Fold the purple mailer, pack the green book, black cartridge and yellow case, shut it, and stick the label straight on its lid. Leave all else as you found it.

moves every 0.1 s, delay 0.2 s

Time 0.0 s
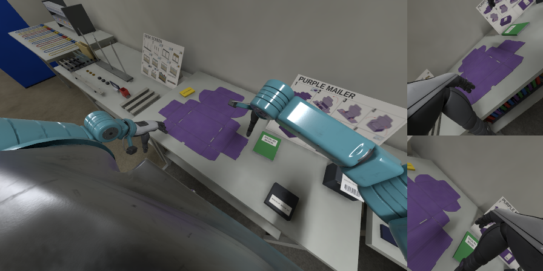C555 R551600333500600500556500583096t515488623i521606624m504606625e588561260 L450622327500600500444500417096t515512623i521394624m504394625e391579252 E534556

hold
B500503500
B501511499
B501522499
B502532499
B503542498
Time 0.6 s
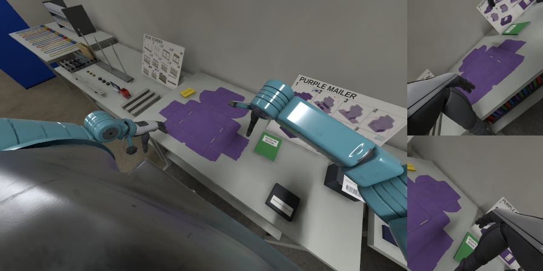C555 R550600333500600500556500583096t515488623i521606624m504606625e587561260 L450622328500600500444500417096t515512623i521394624m504394625e390579252 E534556

B503550497
B503557497
B504562497
B504565497
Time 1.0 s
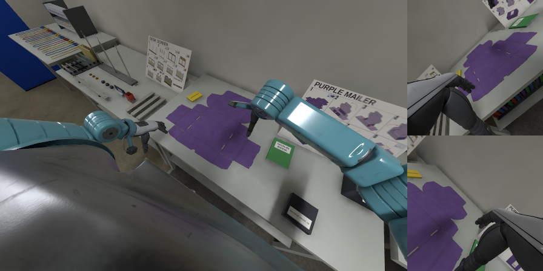C555 R550600333500600500556500583096t515488623i521606624m504606625e588561260 L450622327500600500444500417096t515512623i521394624m504394625e391579252 E534556

B504566496
B504566496
B505564497
B504560497
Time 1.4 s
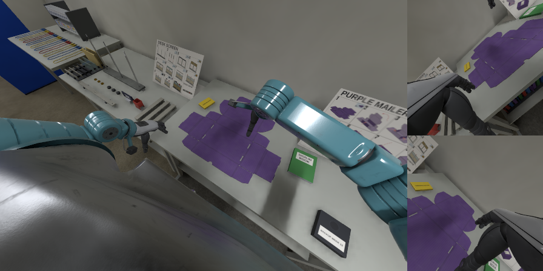C555 R551600333500600500556500583096t515488623i521606624m504606625e588561260 L450622327500600500444500417096t515512623i521394624m504394625e391579252 E534556

B503554497
B503546497
B503538498
B502529499
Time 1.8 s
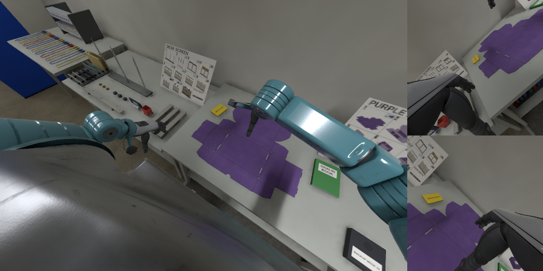C556 R551600333500600500556500583096t515488623i521606624m504606625e589561260 L450622327500600500444500417096t515512623i521394624m504394625e391579252 E534556

B501519499
hold
hold
hold
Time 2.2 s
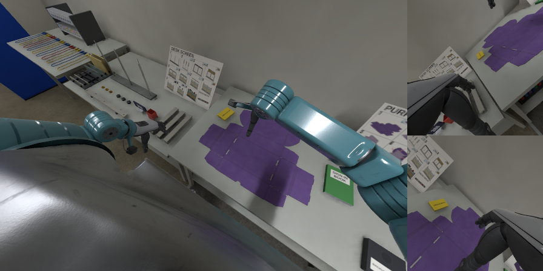C556 R551600332500600500556500583096t515488623i521606624m504606625e589561259 L451622327500600500444500417096t515512623i521394624m504394625e392579252 E534556

hold
hold
hold
hold
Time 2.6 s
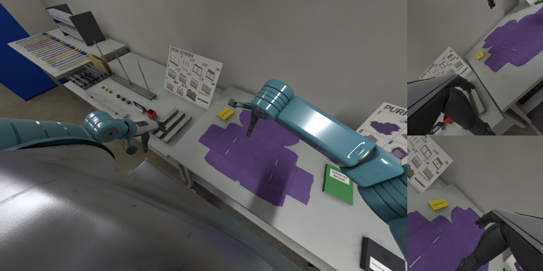C556 R551600333500600500556500583096t515488623i521606624m504606625e588561260 L450622327500600500444500417096t515512623i521394624m504394625e391579252 E534556

hold
R500505500e496515499 L500505500e500503500
R500513500e492534498 L500512500e500509500
R500522500e489547498 L500520500e501516500
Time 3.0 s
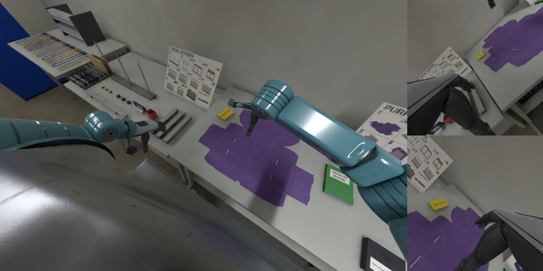C555 R551600333500600500556500583096t515488623i521606624m504606625e588563260 L450623327500600500444500417096t515512623i521394624m504394625e391579252 E534556

R500527501e487551498 L500526501e502519499
R500528501500500500500e487549497 L500529501e501519500
R500526500e488545498 L500528501499500500500e501517501
R500522500e489540499 L500525501499500501500e501517503
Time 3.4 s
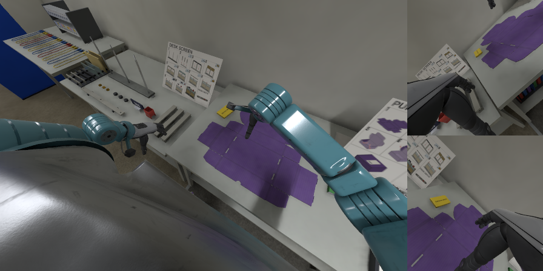C555 R549602330500600500556500583096t515488623i521606624m504606625e581574256 L449624325500600500444500417096t515512623i521394624m504394625e390578249 E534556

R500520500e487539499 L500523500498500501500e501518503
R499515500e486537501 L500519500e501516502
Re485529501 L500511500e500511502
L500503500
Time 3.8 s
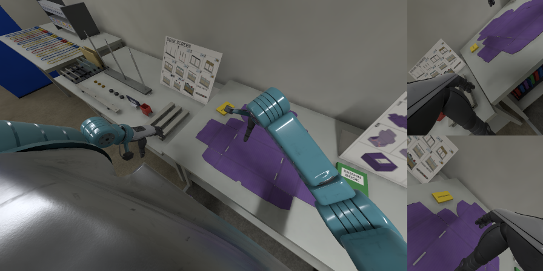C555 R547601328499600500556500583096t515488623i521606624m504606625e574582253 L447625323499600497444497417096t515512623i521394624m504394625e388576248 E534556

R500499499
hold
hold
hold
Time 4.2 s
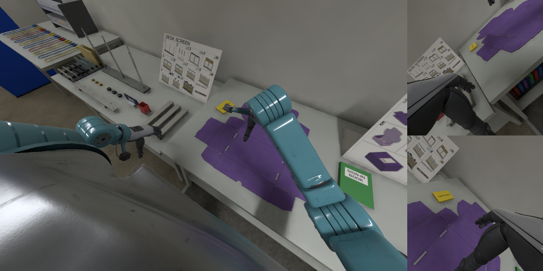C555 R547599327500600500556500583096t515488623i521606624m504606625e572583253 L446623322499600498444497417096t515512623i521394624m504394625e388575247 E534556

E494499
E473496
E442490
E411485
E395482
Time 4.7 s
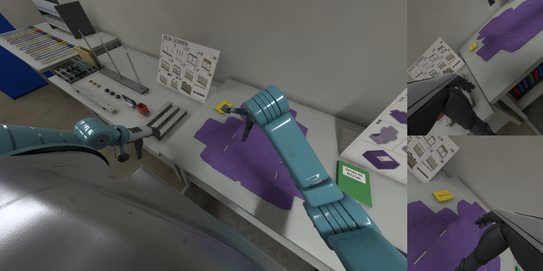C555 R541600329500600500551500586096t515488623i521606624m504606625e570583257 L441624318499600497449497414096t515512623i521394624m504394625e387575240 E530555

E399483
E423487
hold
hold
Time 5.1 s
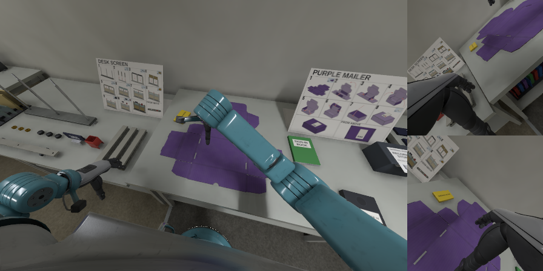C551 R498601336500600500511500599096t515488623i521606624m504606625e554585282 L411625285500600497489497401096t515512623i521394624m504394625e394576192 E506551

hold
hold
hold
hold
